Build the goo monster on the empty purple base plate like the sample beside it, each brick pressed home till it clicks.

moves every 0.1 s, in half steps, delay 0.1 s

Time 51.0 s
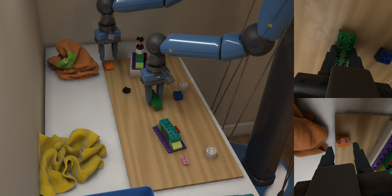C538 R471692567500600500590500543043e548613574 L518697506500600500594500535031e593621478

L531434383500496500500
L532450381
R500500500 L531482383498498499500
L527510388498496499500
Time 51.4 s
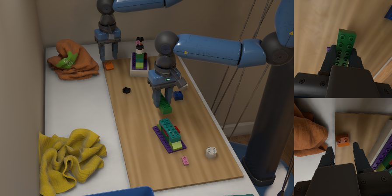C538 R471692567500600500590500543043e548613574 L524685484500600501593500536031e603622473

L521522413
L515522444
L509514472
hold
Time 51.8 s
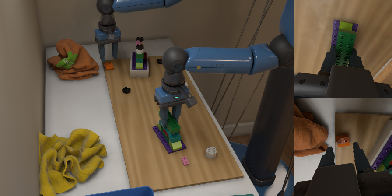C538 R471692567500600500590500543043e548613574 L528688465500600501592499538031e608623472

hold
hold
hold
L500502497500498500500
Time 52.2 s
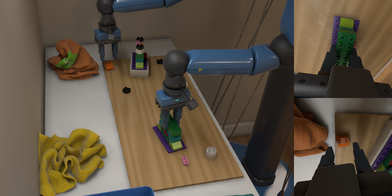C538 R471692567500600500590500543043e548613574 L529689464500600501593500538031e608623472

L500504497
hold
L502502501
L502504501
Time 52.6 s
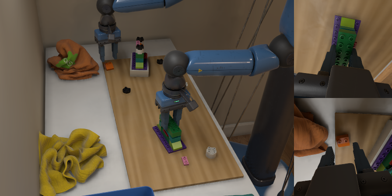C538 R471692567500600500590500543043e548613574 L529689463500600501592500539031e608623472

L500506500
L500508500
L500514500
L500520500
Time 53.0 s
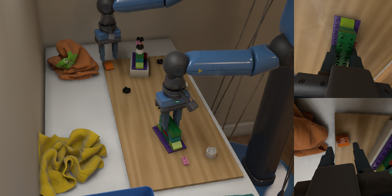C538 R471692567500600500590500543043e548613574 L529690463500600500592500539031e607623472

L500526500
L500532500
L500538500
hold
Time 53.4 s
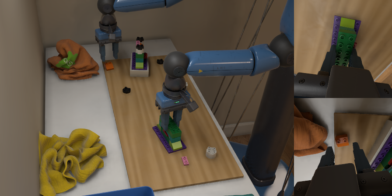C538 R472691567500600500590500543043e548613574 L529691463500600500592500539031e607623472

hold
hold
R494518498 L501516498
R492534497 L501502498
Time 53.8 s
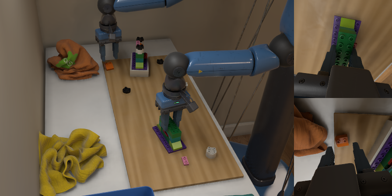C538 R472692568500600500590500543043e548613574 L529691463500600500592500539031e607623472

R494538498 L500500500
R500534500
R502524501
R502514501
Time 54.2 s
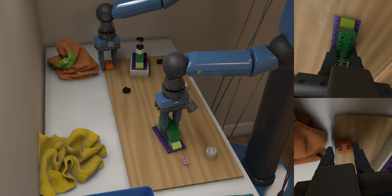C538 R471700567501600500590499543043e545612574 L528691463500600500592500539031e608623472

hold
R500502500
R500500500500500500460 L500500500500500500513
R501500498500500500460
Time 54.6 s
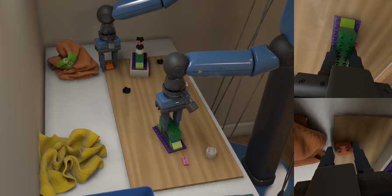C538 R471701567500600500590500543043e544611574 L529691463500600500592500539031e608623472

R500500500500500500460
hold
R500500500500500500467
hold
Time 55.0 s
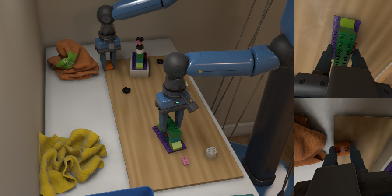C538 R471702567500600500590500543030e544611574 L529691463500600500592500539044e608623472

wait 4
R510486483500494500500 L500484500
R522468461500484500500 L501468498500498500500
R539446432500472500500 L507458488500488500500
R553428407500460500500 L516456472500474500500
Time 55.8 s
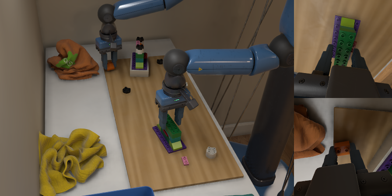C538 R474697561500600500586500550030e552615572 L529686463500600500591500540044e609623472

R560422395500456500500 L527470450500454500500
R562428391498454499500 L535488431500438500500
R562450391500454497500 L541498423500430500500
R560474390500454497500 L539500422498426499500
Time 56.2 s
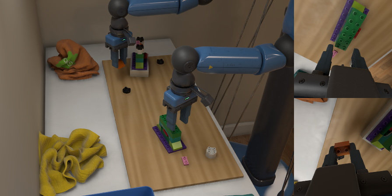C538 R485682541499600500568500573030e561618568 L534681453500600501574500567044e612623473

R559492392498454499500 L539504422498426499500
R559500392498454499500 L540512420498426499500
R560500390498454499500 L541526423498428499500
R560500390500454500500 L540538427500432500500
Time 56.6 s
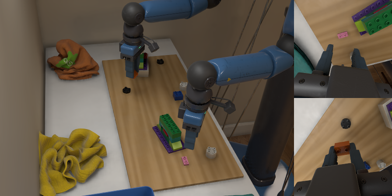C538 R499679517500600501539499592030e565618562 L543682435500600500526500597044e613623474

R559500392500454500500 L531536443500446500500
R559500392498454499500 L519526462498466499500
R559500392498454499500 L509512482498484499500
R560500395498454499500 L501502496
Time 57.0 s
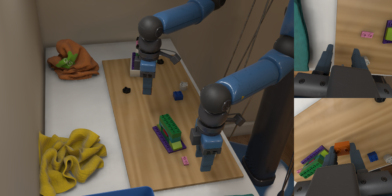C538 R512679493500600501504499600030e566616552 L550689423500600501485499599044e612623473

R558508396498456499500 L499500502
R556518399498458499500
R543522423498468499500
R527520450498480499500
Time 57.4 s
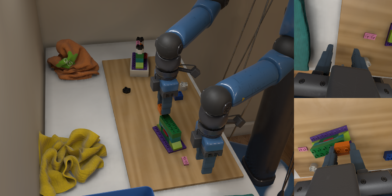C538 R526681468500600501467499594030e565608535 L550690422500600500483500599044e611623473

R511510478500490500500
R502502494
hold
hold
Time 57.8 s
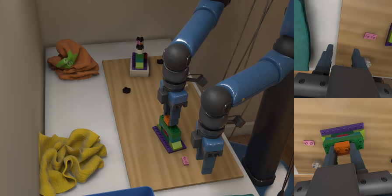C538 R529684463500600501461499592030e565606532 L550690422500600500483500599044e611623473

hold
hold
R500500503
R500502503
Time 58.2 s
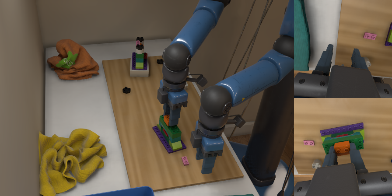C538 R529684463500600501461499592030e565606532 L550690422500600500483500599044e611623473

R500504503
R500504500
R500504500
R500506500
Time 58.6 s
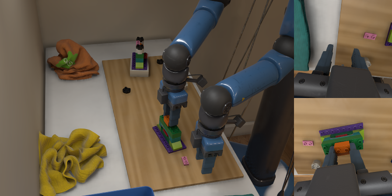C538 R529684464500600501461499592030e565606532 L550690422500600500483500599044e611623473

R500510500
R500514500
R500520500
R502524501
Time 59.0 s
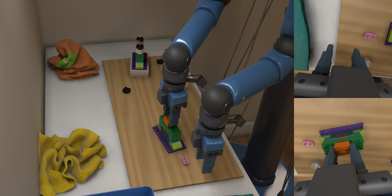C538 R529684463500600501461499592030e564606531 L550689422500600500483500599044e611623473

hold
R502524501
hold
hold
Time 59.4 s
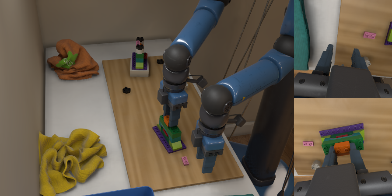C538 R529685463500600501461499592031e564606531 L550689423500600500483500599044e611623473

R500506503
R500500503498500499513
R502498501
hold
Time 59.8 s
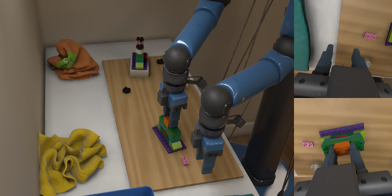C538 R529686463500600500461500592030e565607532 L550690422500600500483500599044e611623473

hold
R500498503
R500486500
R500472503 L499500502
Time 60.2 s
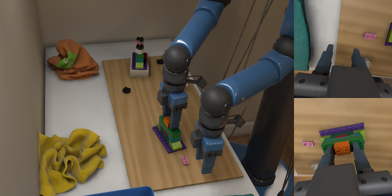C538 R529685464500600500461500592043e565607532 L550689422500600500483500599044e611623473

R503456512500494500500 L490500513
R508446533500486500500 L481500528
R518456566500476500500 L465506549
R526474595502466501500 L455512566
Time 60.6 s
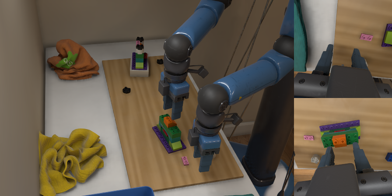C538 R530676467500600500456500590043e567610537 L548690425500600500483500599044e612623473

R527490610502458501500 L462516557
R528502616501456498500 L474514538
R530514616501456498500 L487510518
R530526616501454498500
